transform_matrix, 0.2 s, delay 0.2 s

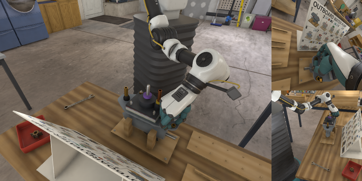R 554 -371 169, 0 0 -100, 0 -100 0, 10, tips 18 29 106, 18 65 108, 7 44 73, -10 40 65, -21 39 57. Base. Camera 781 -631 562, -70 38 -61, 47 88 1
matrix: 1.000 0.000 -0.004 0.554 0.000 -1.000 -0.002 -0.371 -0.004 0.002 -1.000 0.169; gripper: 0.010; thumb: 0.018 0.029 0.106; index: 0.018 0.065 0.108; middle: 0.007 0.044 0.073; ring: -0.010 0.040 0.065; little: -0.021 0.039 0.057
base: 0.000 0.000 0.000

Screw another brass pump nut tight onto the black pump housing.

matrix: 1.000 0.027 0.003 0.554 0.027 -1.000 -0.003 -0.370 0.003 0.003 -1.000 0.166; index: 0.018 0.064 0.108; middle: 0.006 0.044 0.073; ring: -0.010 0.040 0.066; little: -0.021 0.039 0.059
